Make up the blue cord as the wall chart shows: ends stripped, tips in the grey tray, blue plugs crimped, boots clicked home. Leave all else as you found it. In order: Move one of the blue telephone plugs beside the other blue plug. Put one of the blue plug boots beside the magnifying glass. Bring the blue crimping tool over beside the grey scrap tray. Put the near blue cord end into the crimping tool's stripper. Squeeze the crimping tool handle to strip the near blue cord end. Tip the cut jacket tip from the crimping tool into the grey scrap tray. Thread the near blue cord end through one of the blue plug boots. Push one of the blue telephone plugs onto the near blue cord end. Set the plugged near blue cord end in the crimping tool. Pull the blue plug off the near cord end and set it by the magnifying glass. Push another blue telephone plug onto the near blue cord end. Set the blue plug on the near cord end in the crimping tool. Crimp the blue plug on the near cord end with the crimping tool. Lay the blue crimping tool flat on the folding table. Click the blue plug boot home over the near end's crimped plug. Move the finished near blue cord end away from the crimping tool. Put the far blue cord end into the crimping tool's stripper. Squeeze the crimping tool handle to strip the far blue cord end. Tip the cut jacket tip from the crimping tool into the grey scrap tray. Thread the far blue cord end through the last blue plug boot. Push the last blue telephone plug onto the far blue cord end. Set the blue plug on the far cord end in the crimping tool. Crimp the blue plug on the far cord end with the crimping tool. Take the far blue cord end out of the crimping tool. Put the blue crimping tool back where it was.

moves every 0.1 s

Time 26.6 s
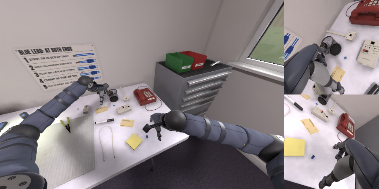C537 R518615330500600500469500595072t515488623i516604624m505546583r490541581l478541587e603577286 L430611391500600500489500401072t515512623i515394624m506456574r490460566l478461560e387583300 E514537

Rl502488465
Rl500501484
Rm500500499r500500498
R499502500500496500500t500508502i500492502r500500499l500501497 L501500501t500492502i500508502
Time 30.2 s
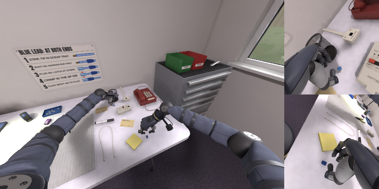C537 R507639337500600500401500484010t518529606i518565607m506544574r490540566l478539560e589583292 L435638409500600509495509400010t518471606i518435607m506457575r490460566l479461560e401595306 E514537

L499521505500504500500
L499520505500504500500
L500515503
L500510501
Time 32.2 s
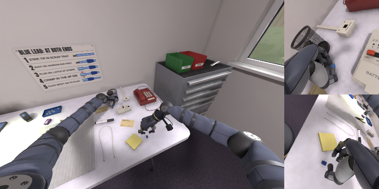C537 R507639337500600500401500484010t518529606i518565607m506544574r490540566l478539560e589583292 L435649410501600508491509401003t517466606i518440608m506457574r490460566l479461560e405598307 E514537

Li500505500
Lt500499500i501505500
Lt500498500i501505500
Lt500502500i500501500
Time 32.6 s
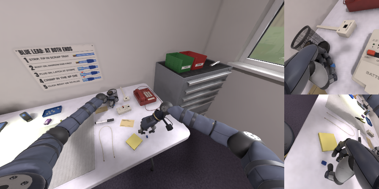C537 R507639337500600500401500484010t518529606i518565607m506544574r490540566l478539560e589583292 L435648410501600509491509401000t517465607i519444608m506457574r490460566l479461560e405598307 E514537

Lt500499498i500502498m500500498r500500499l500500499
Lt501498498m500500497r500500497l501500497
Lt501496498i501503498m500500497
Lm500500497r500500497l501499497
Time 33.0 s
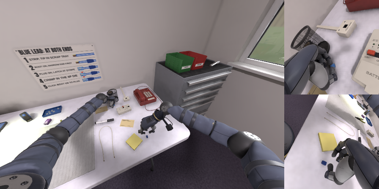C537 R507639337500600500401500484010t518529606i518565607m506544574r490540566l478539560e589583292 L435649410501600509491509401000t518465605i519444607m506457571r490460563l479461557e405598307 E514537

Lm500500497r500500497
Li500504499m500500497r500500497l500500498
Lm500500497r500500497l500500498
Lm500500497r500499498l500500498
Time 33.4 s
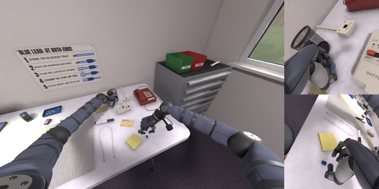C537 R507639337500600500401500484010t518529606i518565607m506544574r490540566l478539560e589583292 L435649410501600509491509401000t518465606i519445608m506457567r490460560l479460554e405598307 E514537

hold
Lm500499498r500499499l500499499
hold
Lm500499499r499499499l500499499
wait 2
L500496500
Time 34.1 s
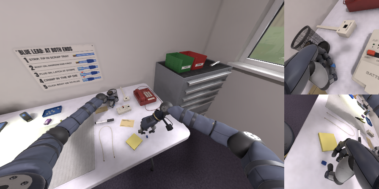C537 R507639337500600500401500484010t518529606i518565607m506544574r490540566l478539560e589583292 L435648410501600508491509401000t518465606i519445608m507455565r490458558l478459552e405598307 E514537

L500493500
L500491500
L500490499
L500487500
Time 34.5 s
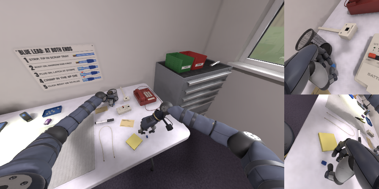C537 R507639337500600500401500484010t518529606i518565607m506544574r490540566l478539560e589583292 L435644410501600509491509401000t518465606i519445608m507455565r490458558l478459552e404597307 E514537

L500486500
L500491500
hold
hold
hold
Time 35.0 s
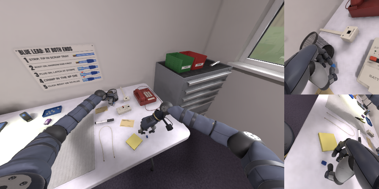C537 R507639337500600500401500484010t518529606i518565607m506544574r490540566l478539560e589583292 L435641410501600509491509401000t518465606i519445608m507455565r490458558l478459552e403596307 E514537

R500513499501498500500
R499524499501497500500
R499521499
R500512500
